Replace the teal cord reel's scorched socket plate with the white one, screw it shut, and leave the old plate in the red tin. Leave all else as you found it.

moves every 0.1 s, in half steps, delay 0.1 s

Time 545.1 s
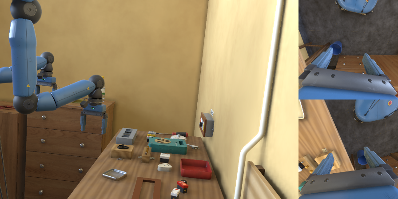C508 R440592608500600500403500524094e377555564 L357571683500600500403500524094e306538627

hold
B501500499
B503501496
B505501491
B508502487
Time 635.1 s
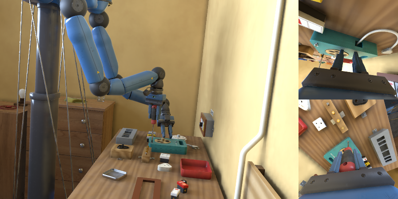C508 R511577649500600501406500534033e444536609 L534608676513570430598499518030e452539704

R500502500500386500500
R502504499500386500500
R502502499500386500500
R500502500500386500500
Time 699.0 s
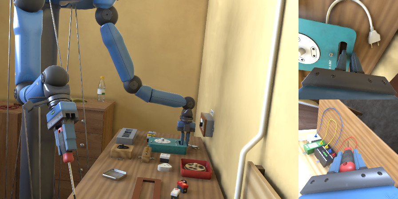C508 R449568458533582453441557558033e385543548 L556614663501600500600499498016e480535650

L498486501
hold
hold
L500504500
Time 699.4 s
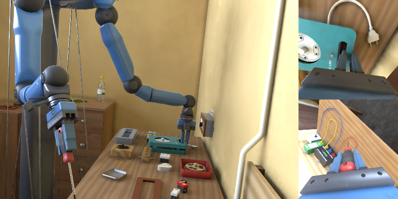C508 R449568458533582453441557558033e385543548 L556612663500600499600500498016e479535650

L500508500
L500510500501500497500
L502510499
L500506500499500498500
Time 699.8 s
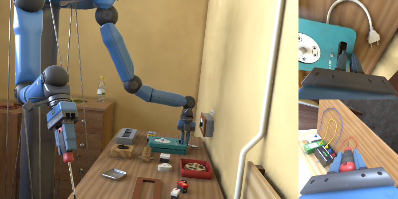C508 R449568458533582453441557558033e385543548 L556613663500600499600500498016e479535650

hold
hold
hold
L500502500499500498513
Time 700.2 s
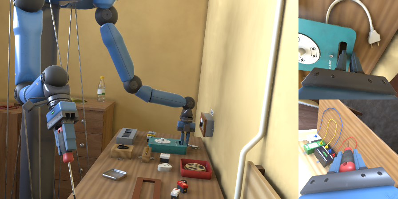C508 R449568458533582453441557558033e385543548 L556614663501600499600499498016e480535650

hold
hold
hold
hold
hold
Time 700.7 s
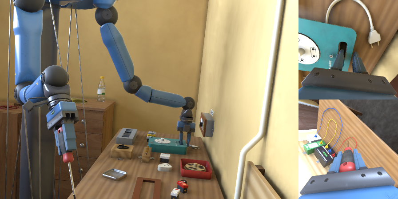C508 R449568458533582453441557558033e385543548 L556614663501600499600499498029e479535650

hold
hold
L500480500
L500458500
L500436500
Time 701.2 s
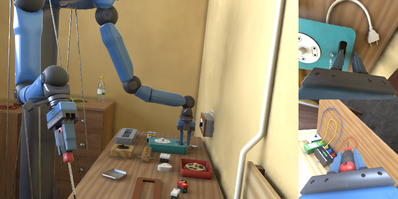C508 R449568458533582453441557558033e385543548 L556611663502600499600498498029e479535650

L498422501
L498430501
L500450500
L500474500
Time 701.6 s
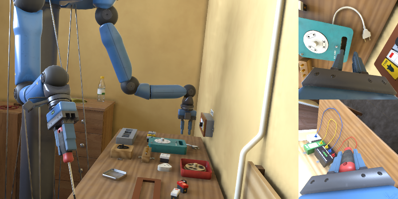C508 R449568458533582453441557558033e385543548 L556598663502600499600498498029e476536650

hold
hold
hold
B499504508
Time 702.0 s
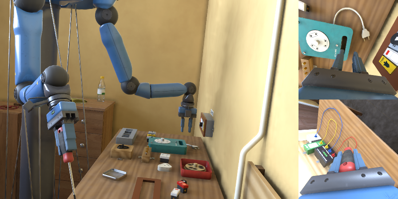C508 R449568458533582453441557558033e385543548 L556595663502600499600498498029e477536650

B497511521
B494519536
B492526548
B490531559
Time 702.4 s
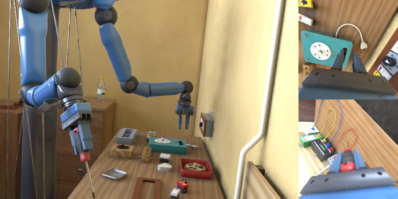C508 R462569467537582456437557553033e390543552 L553594680502600500600498506029e475536659

B488535566
B487536569
B488536569
B488534566
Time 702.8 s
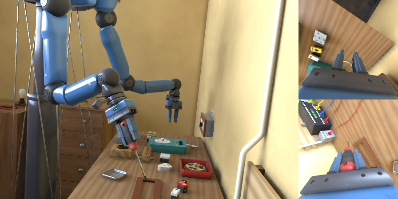C508 R491568497544582463428557541033e406543568 L542595723502600499597499524029e468536690

B489530560
B491525551
B494520539
B497513525
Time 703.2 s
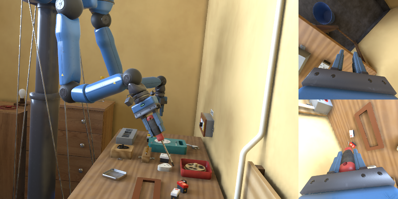C508 R513568532550582471422557527033e417543585 L522595763502600499591498542029e455536716

B499505511
hold
hold
hold
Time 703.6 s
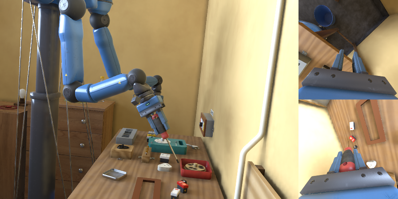C508 R518568540551582474421557523033e419543589 L516595772502600500589498546029e452536723

hold
hold
R502496530499498503500 L505504479496502500500 B500500500
R507498553498494505500 L510502445490504498500
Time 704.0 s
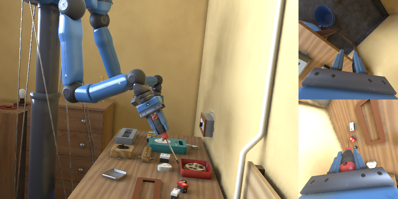C508 R518568541551582474421557523033e419543589 L516595771502600500589498546029e452536722

R514498574498490510500 L516500413485506497500
R517498593498486514500 L519502393482508496500
R519494603498482517500 L521504388478510496500
R519494607498480517500 L521504388472510494500
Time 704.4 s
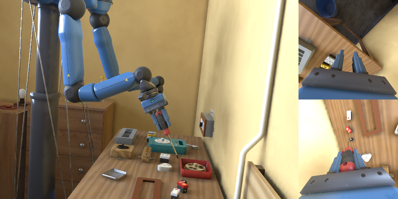C508 R521568556547585476416551516033e420543590 L519595754504599490591501542029e450538717

R521494611498478519500 L521502388471510492500
R522494608498478519500 L521502388469512491500
R525494604499476521500 L522502385469512491500
R525496604499474521500 L523502384470512491500
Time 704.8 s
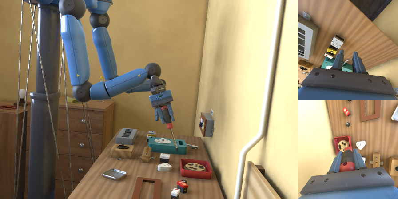C508 R526566583536591482407537499033e429542592 L524596726507594466595505532029e448539712

R525496604501474520500 L522500385469510489500
R525496604502474521500 L522500385469510489500
R526496606504474521500 L520500386472510490500
R526498606503474519500 L521502388472508490500
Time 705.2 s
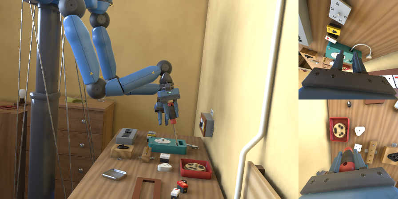C508 R532566606524596488404521480033e443538598 L529596700510583446597504523029e447540708

R526498606503472519500 L521510392475508491500
R525498604505474518500 L519520402479506490500
R525502604506476515500 L513534435485504492500
R523506605507476514500 L507544469491502496500
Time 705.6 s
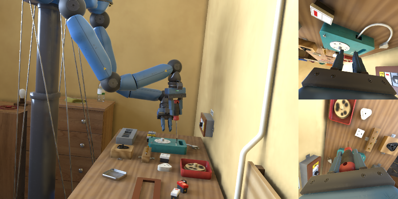C508 R537566627513599493407509464033e457530607 L532599679511573433598501518029e449540705

R521510606506478512500 L503530492
R519514603506482511500
R516516588505484509500
R514514574505488506500
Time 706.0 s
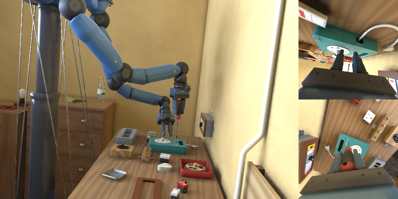C508 R543569653502600499415501448033e468519618 L533605676512570430599500517029e451539704

R510510554504494503500
R505506536
R502502517502500499500
R500500504
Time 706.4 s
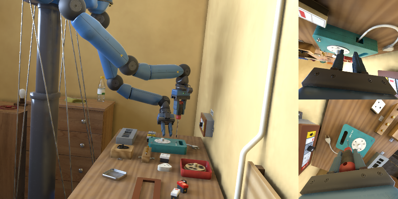C508 R545571664499600501417500444033e474510626 L533605676512570430599500517029e451539704

hold
hold
hold
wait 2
R501510497500488500500 L502508499
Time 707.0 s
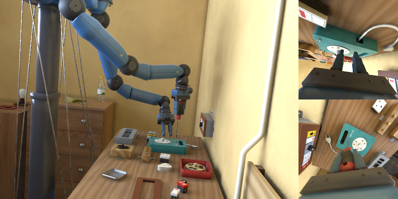C508 R545571664500600501417500444033e474510626 L533605676512570430599500517029e451539704

R502520495500480500500 L503518501
R503520496500484500500 L503518501
R502516499 L503514501
R500514500 L500508500502498499500
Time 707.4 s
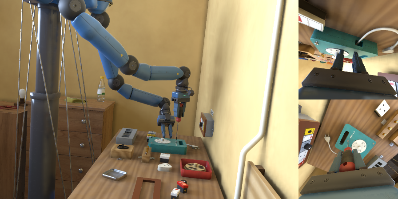C508 R545575663499600501423500436033e475510626 L534608676512570430599500517029e453539705

R500512500
R500506500 L498504501500500500500
hold
hold
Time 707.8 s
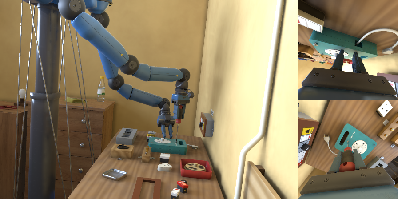C508 R545577663500600501424501435033e475509626 L534608676513570430598500517029e453539705

R500502500500546500500
R500502500500594500500
R500502500498610501500
R500502500498612501500
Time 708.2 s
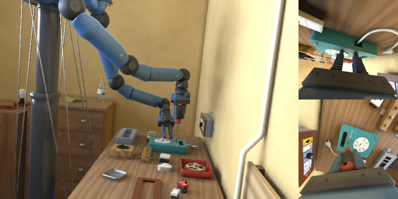C508 R545577663500600502406501465033e474510625 L534608676512570430599500517029e453539705

R499502498500612500500
R499502498500612500500
R501502497499612503500
R500502500499612503500
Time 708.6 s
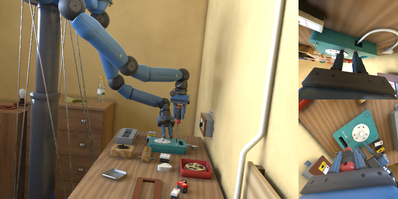C508 R545577663502600501413501549033e474511625 L534608676512570430598500517029e453539705

R499502498498612501500
R499502498498612501500
R499502498499612503500
R499502498499612503500
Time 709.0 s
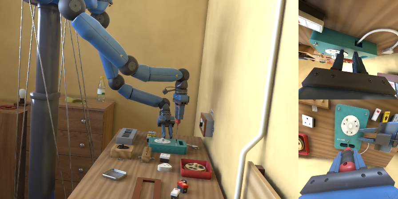C508 R545577663502600500480500598033e474510626 L534608676512570430598500517029e453539705

R497502499498612501500
R497502499498612501500
R497502499499612503500
R499502498501612502500
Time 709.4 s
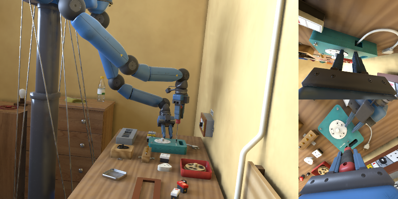C508 R545577663501600499561500579033e474510626 L534608676512570430598500517029e453539705

R497502499501612502500
R498502501499612503500
R498502501499610503500
R498502501501610502500
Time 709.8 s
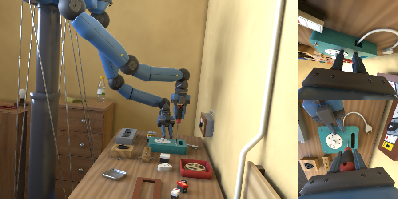C508 R545577663501600499599500516033e475509626 L534608676512570430599500517029e453539705

R498502501501612502500
R500502500501604502500
R500502500501564502500
R500502500498522501500
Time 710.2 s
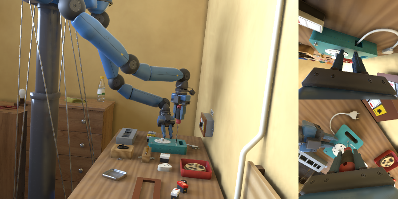C508 R545577663500600500577500437033e475509626 L534608676512570430599500517029e453539705

R498502501498504501500
hold
R500502500
R500498500
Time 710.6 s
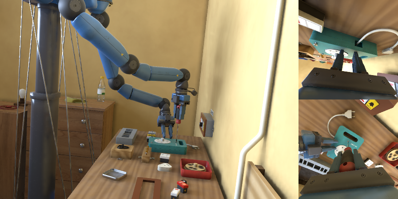C508 R545577663500600500564500423033e475509626 L534608676512570430599500517029e453539705

R500494500500490500500
R500494500500450500500
R501496502498408501500
R501498502498392501500
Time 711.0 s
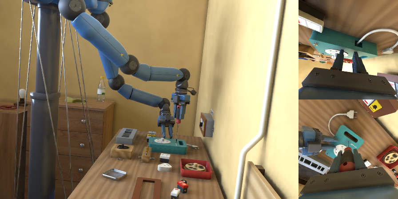C508 R545577663500600500570500428033e475509626 L534608676512570430599500517029e453539705

R503498501500388500500
R502498499501388502500
R502500499501386502500
R500500500500386500500
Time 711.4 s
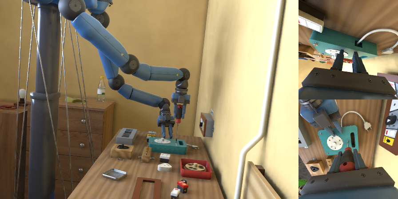C508 R545576663500600499599500513033e475509626 L534608676512570430599500517029e453539705

R500500500500388500500
R501498502500388500500
R500498500500386500500
R500500500500386500500
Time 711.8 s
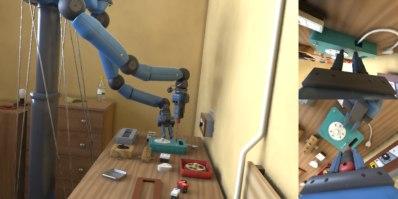C508 R545576663501600499554500584033e474509626 L534608676512570430599500517029e453539705

R500502500500388500500
R500500500500386500500
R500500500500386500500
R501500502500388500500
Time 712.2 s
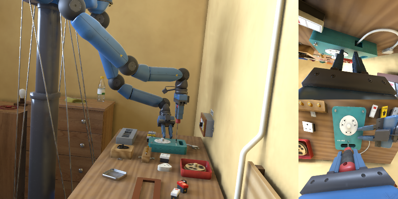C508 R545576663501600500470500595033e474510626 L534608676512570430599500517029e453539705

R501498502500388500500
R501498502500386500500
R500500500498386501500
R500500500498386501500
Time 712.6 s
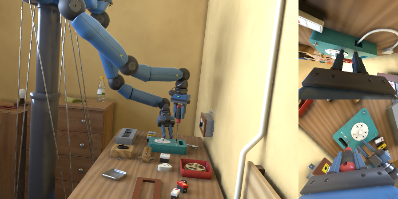C508 R545576663501600501413500549033e474510625 L534608676512570430599500517029e453539705

R500500500500386500500
R500498500502388499500
R500500500500396500500
R500504500500434500500
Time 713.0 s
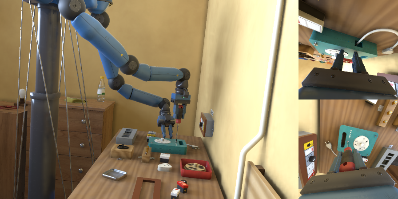C508 R545576663500600501411500455033e475510625 L534608676512570430599500517029e453539705

R501506502500486500500
R500506500500546500500
R500502500500590500500
R500502500500610500500
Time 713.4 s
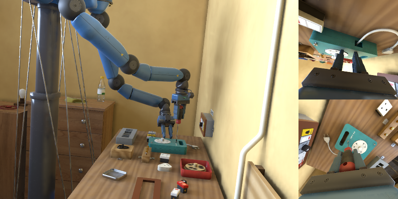C508 R545577663500600501418500443033e475509626 L534608676512570430599500517029e453539705

R500502500498614501500
R500502500498612501500
R499502498500612500500
R499502498500614500500
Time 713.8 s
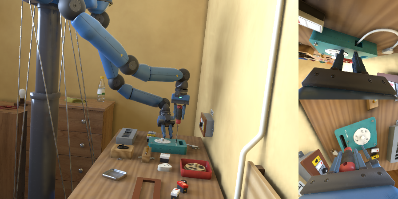C508 R545577663501600501403501525033e474510626 L534608676512570430599500517029e453539705

R499502498501614502500
R500502500499612503500
R500502500499612503500
R499502498498614501500
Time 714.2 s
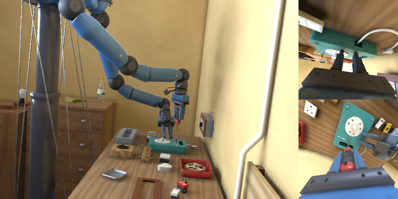C508 R545577663502600501447500585033e474510626 L534608676512570430599500517029e453539705

R499502498500614500500
R499502498500614500500
R499502498501614502500
R500502500501612502500
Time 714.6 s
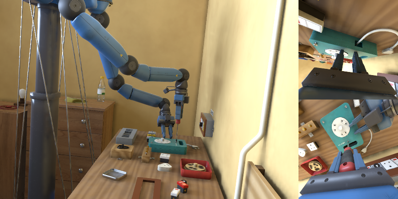C508 R545577663502600500541500591033e474510626 L534608676512570430599500517029e453539705

R500502500499612503500
R498502501498614501500
R498502501500614500500
R499502498500612500500
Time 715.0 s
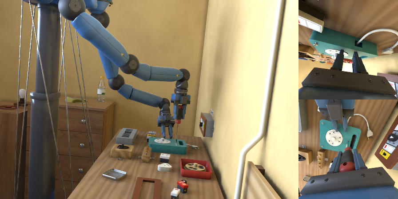C508 R545577663501600499596500528033e475509626 L534608676512570430599500517029e453539705

R500502500501612502500
R500502500501614502500
R500502500500606500500
R500502500500564500500
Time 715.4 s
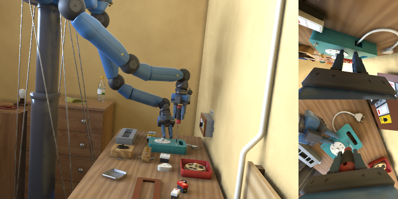C508 R545577663500600499589500454033e475508626 L534608676512570430599500517029e453539705

R500502500500522500500
hold
hold
R500498500
